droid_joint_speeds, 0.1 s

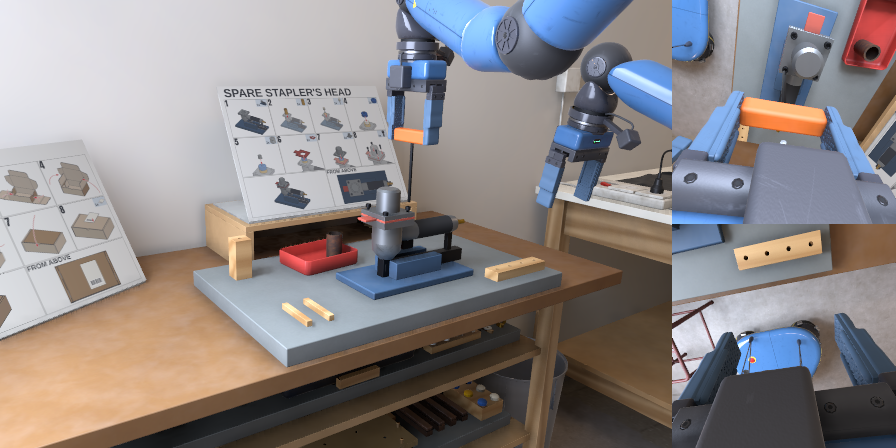R joints -8 4 109 -2 -102 9, 489 -165 203, 20 -1 -98, -3 -100 0, 94. L joints -16 44 66 0 -110 108, 648 56 303, 0 0 -100, 100 4 0, 75. Torso joints 845. Base. Camera -100 740 419, 79 -56 -27, -57 -82 2

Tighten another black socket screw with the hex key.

[-0.01, -0.01, 0.02, 0.00, -0.01, 0.01, 0.00, 0.00, -0.06, 0.11, 0.00, 0.00, 0.21, 0.30, 0.000, 0.000, 0.000, 0.00]
